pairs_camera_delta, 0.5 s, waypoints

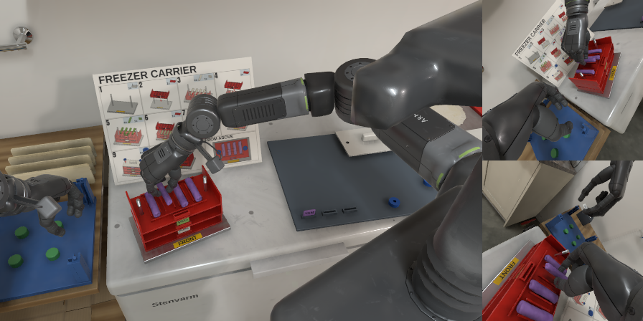R -179 68 873, -9 58 81, -89 31 -33, 3, tips 16 33 124, 16 59 125, 6 45 63, -10 43 56, -22 42 51. L -335 116 732, 0 72 70, -24 68 -70, 31, tips 15 -24 124, 23 -70 125, 6 -70 125, -10 -40 66, -21 -39 60. Base. Camera 782, 0 -72 -69

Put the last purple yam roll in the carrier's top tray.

R: position x=+0 y=+12 z=+14 rotation rx=+0.2 ry=-0.2 rz=+0.1 grip=-3 thumb thumb_x=+1 thumb_y=+4 thumb_z=-1 index index_x=+0 index_y=-4 index_z=-1 middle middle_x=+0 middle_y=-1 middle_z=+4 ring ring_x=+0 ring_y=-1 ring_z=+2 little little_x=+0 little_y=-1 little_z=+1 | L: position x=+1 y=+0 z=+0 rotation rx=+0.0 ry=+0.0 rz=+0.1 grip=+1 thumb thumb_x=+0 thumb_y=+0 thumb_z=+0 index index_x=+1 index_y=-1 index_z=+1 middle middle_x=+0 middle_y=+0 middle_z=+1 ring ring_x=+0 ring_y=+1 ring_z=-1 little little_x=+1 little_y=+1 little_z=+0 | base forward=+0 left=+0 turn_left=+0.0
